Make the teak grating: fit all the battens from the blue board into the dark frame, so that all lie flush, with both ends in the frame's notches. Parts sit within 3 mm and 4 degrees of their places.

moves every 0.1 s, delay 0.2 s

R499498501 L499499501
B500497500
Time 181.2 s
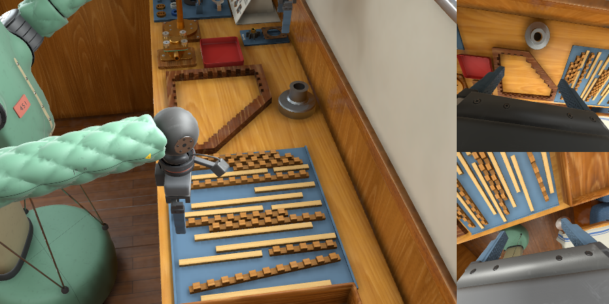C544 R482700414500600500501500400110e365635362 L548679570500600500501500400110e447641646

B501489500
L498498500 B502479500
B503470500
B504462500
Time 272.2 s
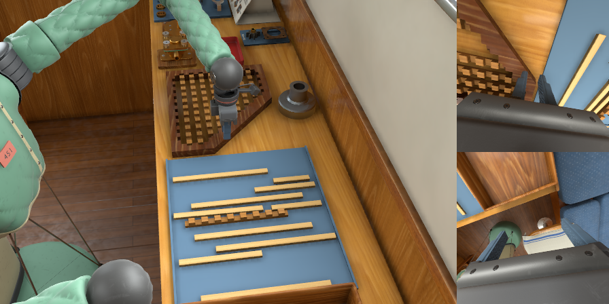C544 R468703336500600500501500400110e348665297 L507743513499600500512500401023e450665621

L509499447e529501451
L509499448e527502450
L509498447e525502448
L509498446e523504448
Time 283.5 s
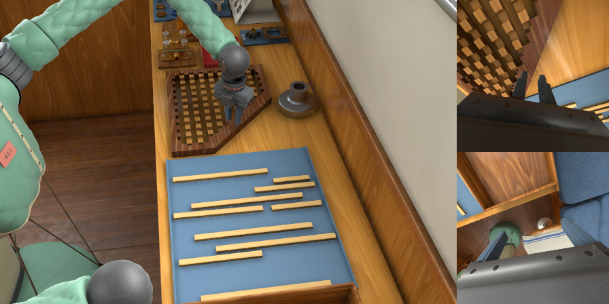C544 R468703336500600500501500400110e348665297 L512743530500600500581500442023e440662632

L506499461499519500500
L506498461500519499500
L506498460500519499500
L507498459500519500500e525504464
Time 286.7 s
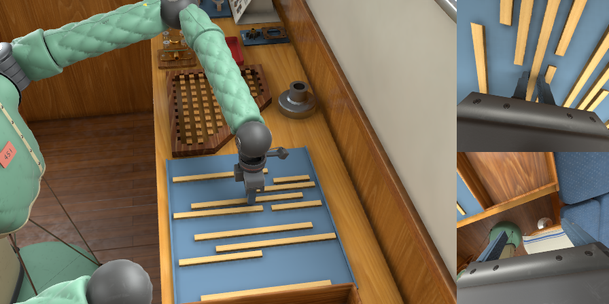C544 R468703336500600500501500400110e348665297 L522754465500600500512500401020e470671578

hold
L499499501500500500480
hold
hold
hold
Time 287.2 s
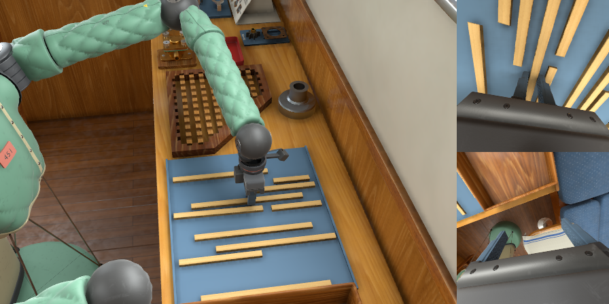C544 R468703336500600500501500400110e348665297 L522755465500600500512500401020e470671578

L499497501
L499490501
L498482502
L497475509e497490501
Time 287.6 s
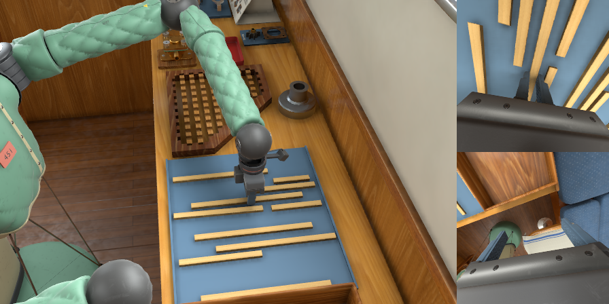C544 R468703336500600500501500400110e348665297 L522754465500600500512500401015e470671578

L496471519
L493475534
L490483546e486495535
L490490552e484498538
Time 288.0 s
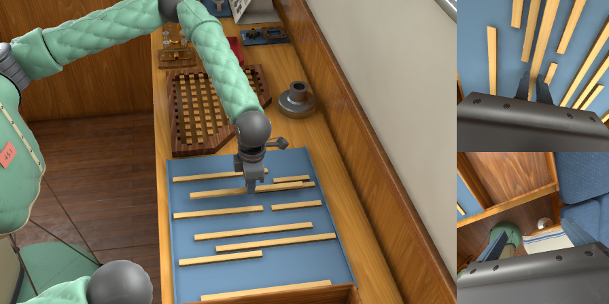C544 R468703336500600500501500400110e348665297 L520743473500600500512500401015e466665587

L489494554e482500540
L489497554e481503540
L489498554e480505539
L489499554e479507538
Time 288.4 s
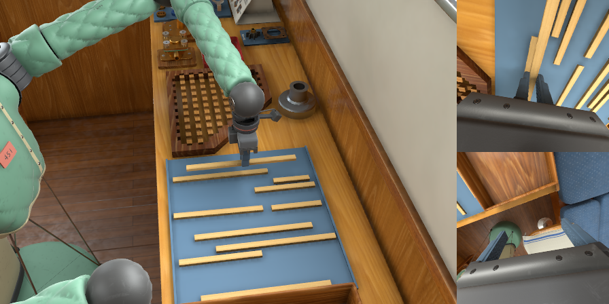C544 R468703336500600500501500400110e348665297 L517740493500600499512499401015e457663607

L489499554e477506537
L489499553e476507536
L488498555e474508536
L488499554e473508534
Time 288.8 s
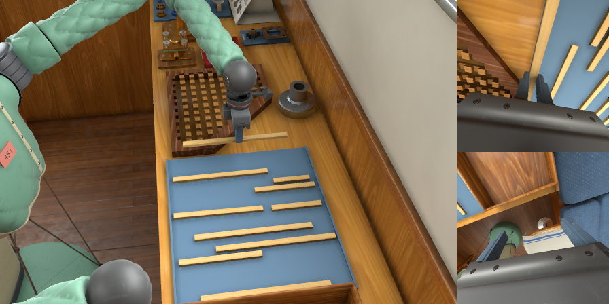C544 R468703336500600500501500400110e348665297 L513740520500600499512499401015e446665626

L489499554e472508532
L489499553e472509530
L489498554e470510530
L489498553e470511528
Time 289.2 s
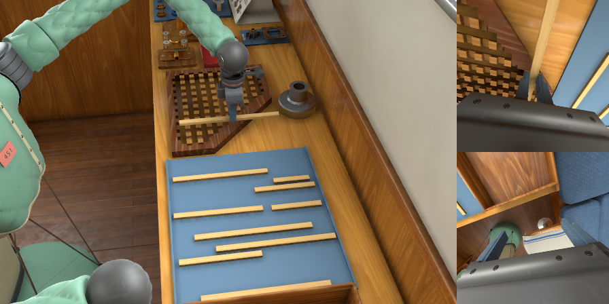C544 R468703336500600500501500400110e348665297 L510740541500600499512500401015e432668643

L489499553e471512525
L489499555e468510525
L489500553e469509522
L489500554
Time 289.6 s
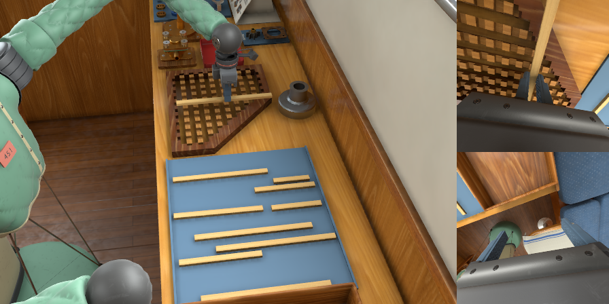C544 R468703336500600500501500400110e348665297 L506740565500600499512499401015e417673657

L489500553
L489501553
L489504552e472511515
L491508542
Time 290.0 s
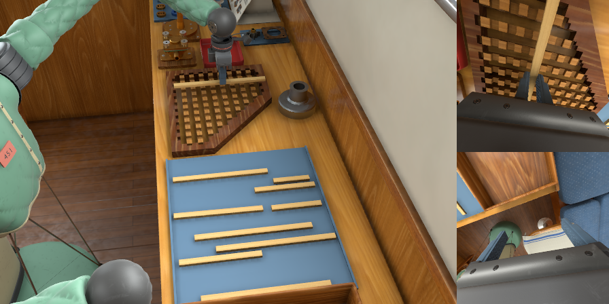C544 R468703336500600500501500400110e348665297 L503741588500600499512499401015e401679668

L493511532
L496514519
L498513508
L499508502
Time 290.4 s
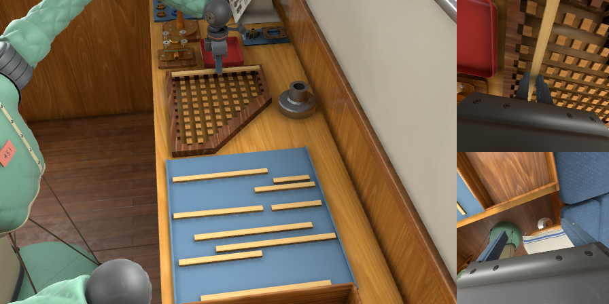C544 R468703336500600500501500400110e349665297 L500745605500600499512499401015e393684672

hold
hold
hold
hold
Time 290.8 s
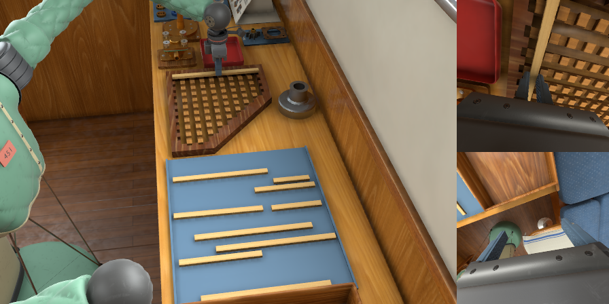C544 R468703336500600500501500400110e349665297 L500749606500600500512500401015e392685673

hold
L499499499
hold
hold
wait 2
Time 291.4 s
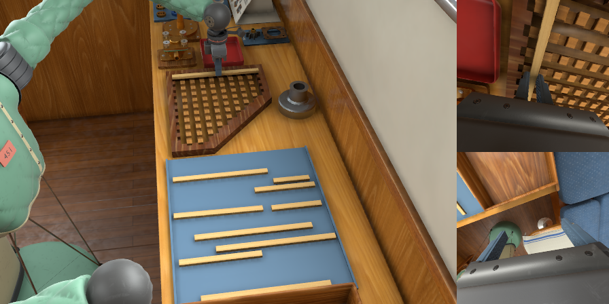C544 R468703336500600500501500400110e349665297 L500749606500600500512500401015e392685672

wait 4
L500502499500500499500
L501504499
L501504499
L500502500
L498501500
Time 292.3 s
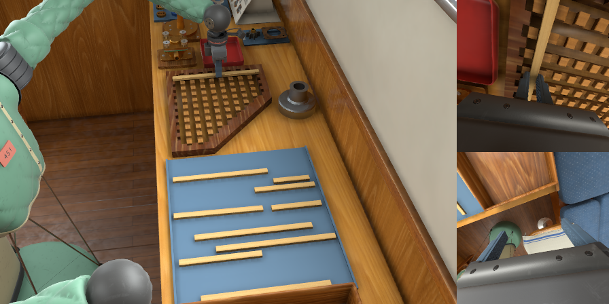C544 R468703336500600500501500400110e349665297 L500750605500600500512500401015e393685672

L496501500
L496501500
hold
L500500500
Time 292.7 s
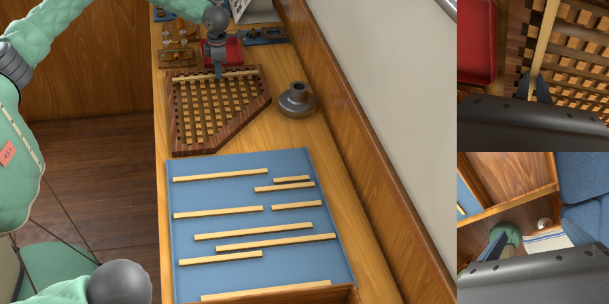C544 R468703336500600500501500400110e349665297 L500751605501600500512500401015e392685673

L501500501500500500500
L500500501
hold
L499500500
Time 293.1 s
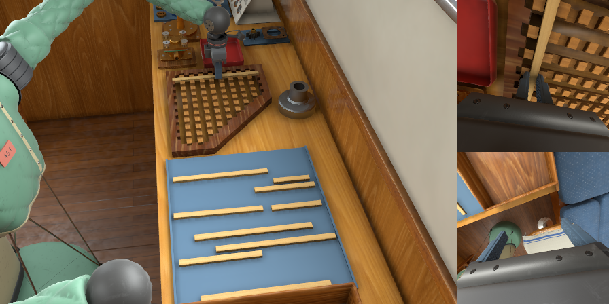C544 R468703336500600500501500400110e349665297 L500752605500600500512500401015e393685672

hold
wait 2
L499500501500500500510
L499500500500500500508
hold
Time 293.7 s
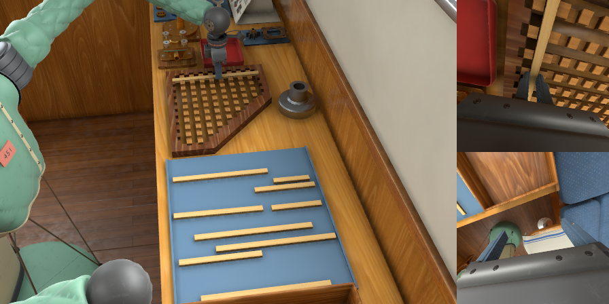C544 R468703336500600500501500400110e349665297 L500752605500600500512500401015e393685672

hold
L499496500
L500489498e505492497
L501483491
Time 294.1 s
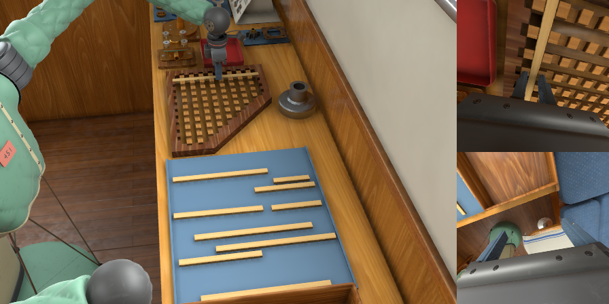C544 R468703336500600500501500400110e349665297 L500751605500600500512500401023e393685672

L503481479
L505486467
L507490457
L508494450e537486480
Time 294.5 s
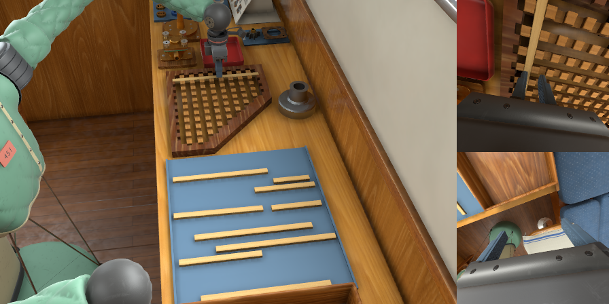C544 R468702336500600500501500400110e348665297 L501745596500600500512500401023e398681669

L508497449e538485478
L508497447e540486475
L507498449e539490474
L507499449e539493473
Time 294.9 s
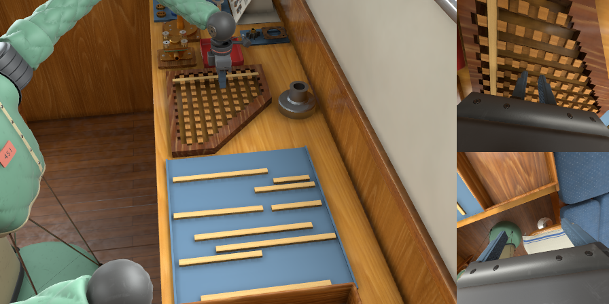C544 R468703336500600500501500400110e349665297 L505743573500600500512500401023e413675660

L508499448e540492470
L508499449e539491468
L508499450e537494468
L508498450e537494465
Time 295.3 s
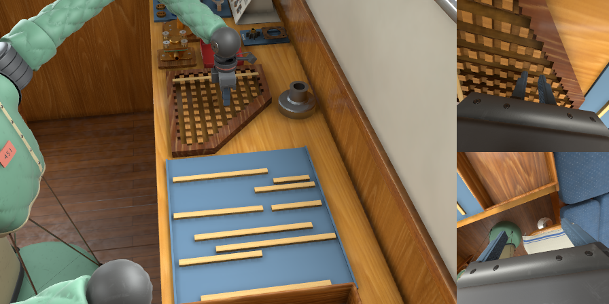C544 R468703336500600500501500400110e348665297 L507743553500600500512500401023e428670647

L508499450e536494463
L508498449e536496461
L508499448e535497459
L508498449e533498458
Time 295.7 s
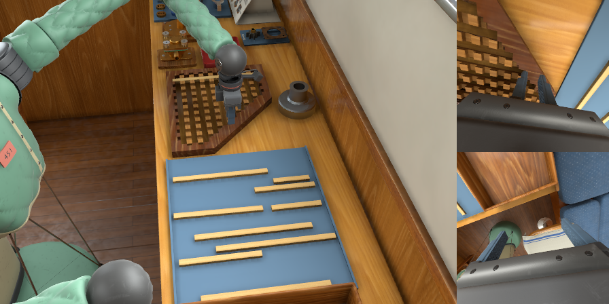C544 R468703336500600500501500400110e348665297 L511743527500600500512500401023e442667632

L508498449e532500457
L508498450e530500456
L508499449e529501454
L508499449e527501452
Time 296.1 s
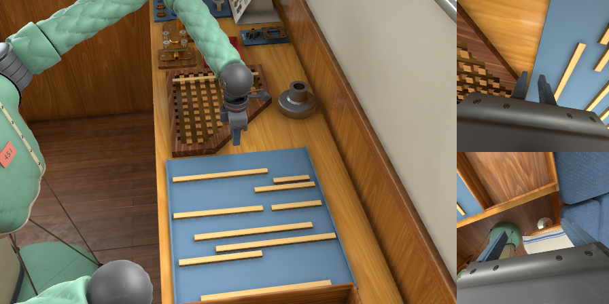C544 R468703336500600500501500400110e348665297 L514743507500600501512501401023e454665613

L508499450e525502452
L508498449e524505451
L508498449e522505450
L508499449e520505448
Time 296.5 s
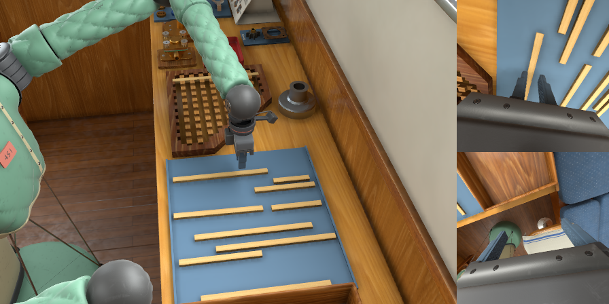C544 R468703336500600500501500400110e348665297 L517743483500600500512500401023e464665593

L508499449e518506447
L508499450e515508449
L507500452e514510448
L507502456e512511450
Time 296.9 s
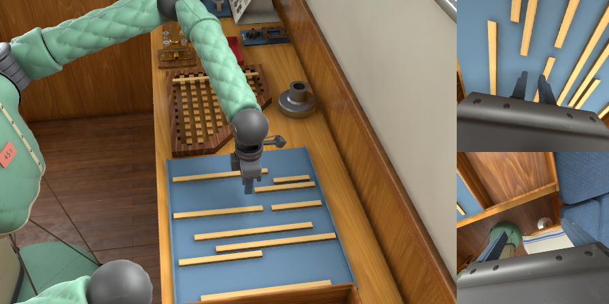C544 R468703336500600500501500400110e348665297 L520743460500600500512500401023e470665572

L506504464e509512458
L504507473e507513467
L502509485e505513478
L500507495e504511487
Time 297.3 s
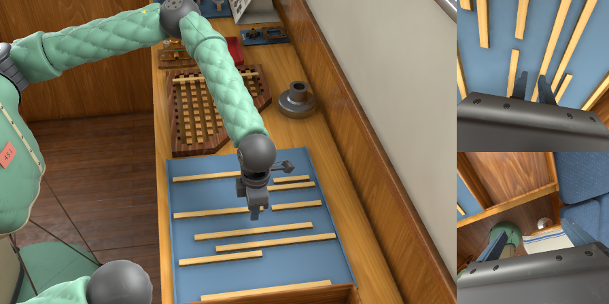C544 R468703336500600500501500400110e348664297 L523745442500600500512500401023e473668556

L499503499e503509491
Le502506493
hold
hold
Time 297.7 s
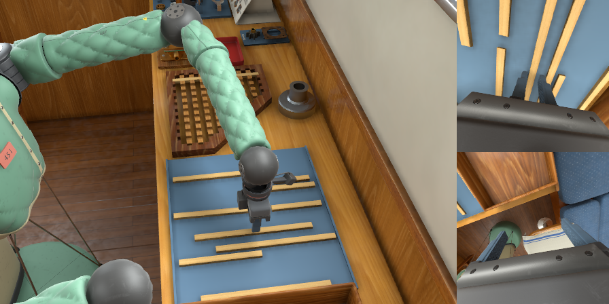C544 R468703336500600500501500400110e348664297 L523748439500600500512500401023e473670554

L499499501
hold
L499498502
L498498503
hold
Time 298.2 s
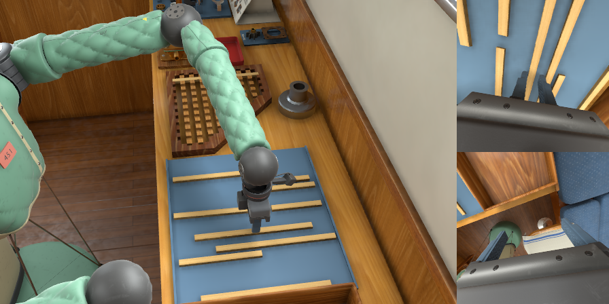C544 R468703336500600500501500400110e348664297 L523748439500600500512500401023e473670554

hold
hold
L499503500
L499508500
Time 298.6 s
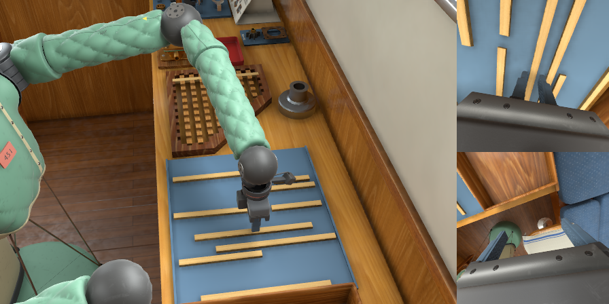C544 R468703336500600500501500400110e348665297 L523749439500600500512500401023e473670554

L499511501
L499510501
L499507501
L499504501
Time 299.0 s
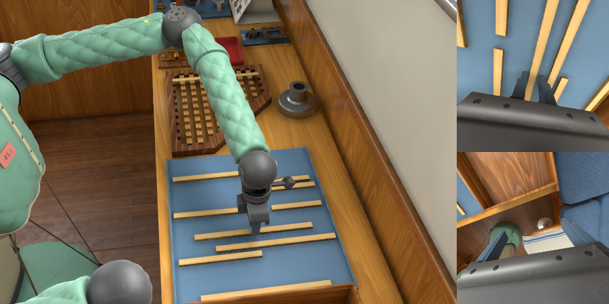C544 R468703336500600500501500400110e348664297 L523753439500600500512500401023e474673554

hold
hold
L499498501500500500477
hold
hold
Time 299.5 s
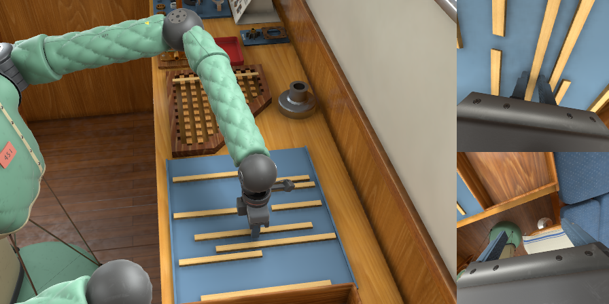C544 R468703336500600500501500400110e348665297 L523755439500600500512500401023e474673554

hold
L499497501
L499490501e500499493
L499482502e499494494
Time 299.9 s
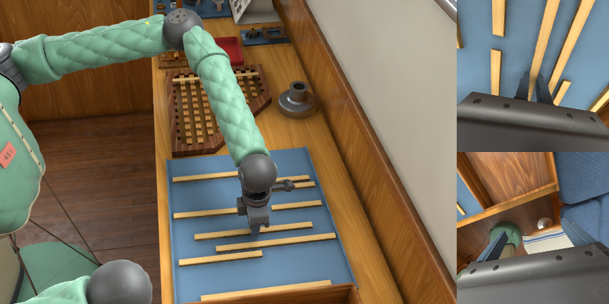C544 R468703336500600500501500400110e348665297 L523754439500600500512500401015e474673554

L497474510e498491502
L495471521e496490514
L493476536e494492529
L490483548e492494539
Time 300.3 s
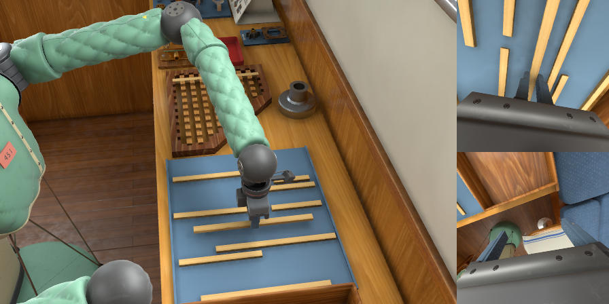C544 R468703336500600500501500400110e348665297 L522745443500600500512500401015e472667559

L489489555e490497545
L489494555e489500544
L489498555e487501544
L488499554e486502542
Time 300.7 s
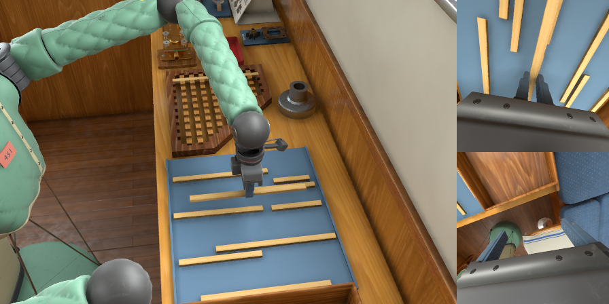C544 R468702336500600500501500400110e348665297 L519740466501600500512500401015e467664581

L488499555e484503543
L489498555e482503542
L489498555e481505541
L488499556e478505542
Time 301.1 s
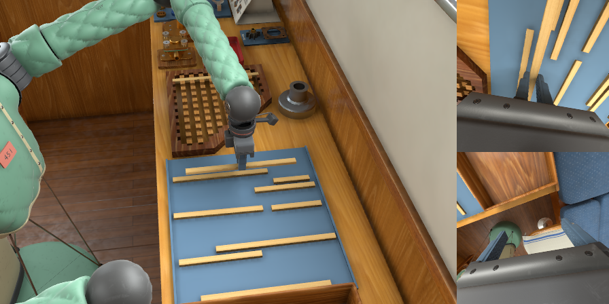C544 R468703336500600500501500400110e348665297 L515740490500600500512500401015e460663602

L489499555e478506538
L489499556e475506539
L489498555e474508538
L488498555e473509537
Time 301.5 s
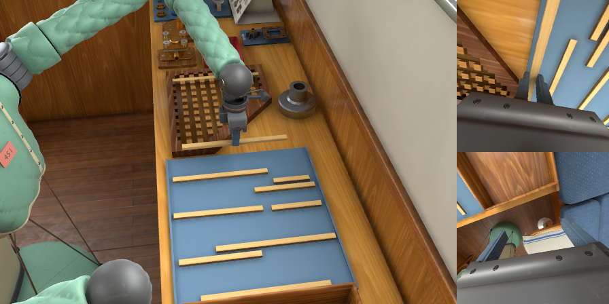C544 R468703336500600500501500400110e348665297 L511741514500600500512500401015e448665623

L488499554e472510535
L489499555e471510533
L489499555e470510531
L489499555e468509530
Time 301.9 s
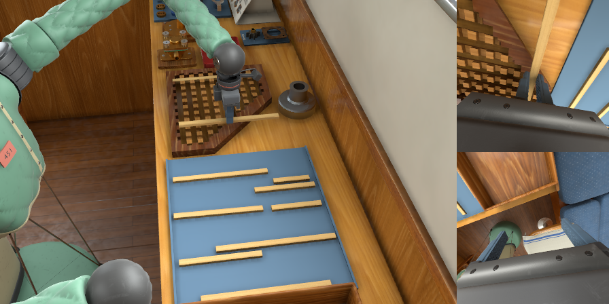C544 R468703336500600500501500400110e348665297 L508741539500600500512500401015e434668641

L489499555e468510528
L489498556e467511527
L489499555e467511525
L489500554e468511522
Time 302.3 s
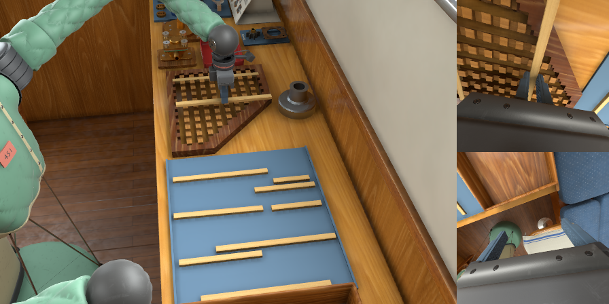C544 R468703336500600500501500400110e348665297 L504740563500600500512500401015e418672656

L489501555e468514521
L489504552e469514519
L490509545e476514514
L493512535e484511509
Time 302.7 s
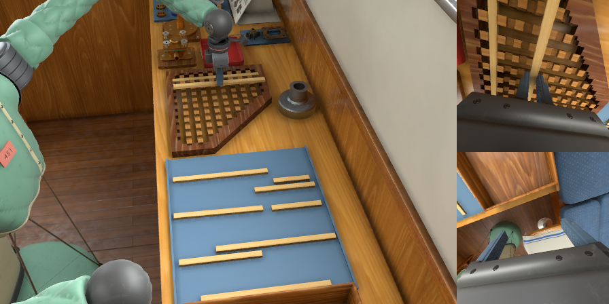C544 R468703336500600500501500400110e348665297 L500742587500600500512500401015e402678667

L496514521
L498513508
L499508502
L499501500
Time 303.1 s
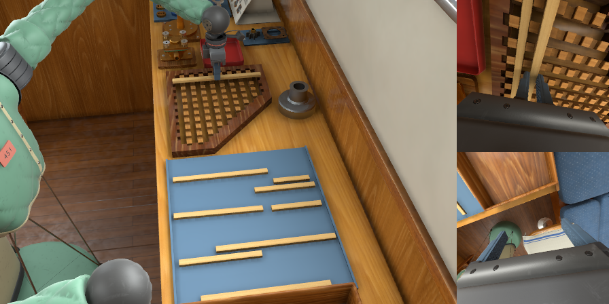C544 R468703336500600500501500400110e349665297 L499748597500600500512500401015e396682670

hold
hold
hold
hold
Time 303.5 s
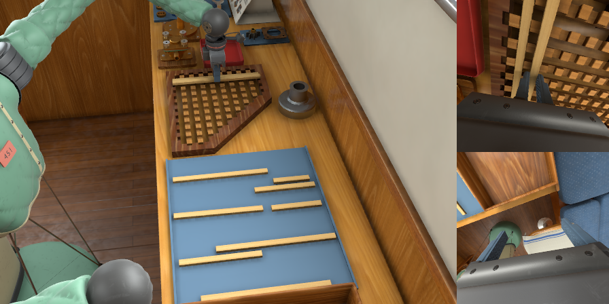C544 R468703336500600500501500400110e349665297 L499749597500600500512500401015e396683671

hold
L499499500
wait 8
L500501500
L501504500500500499500
L501504501
L499502501
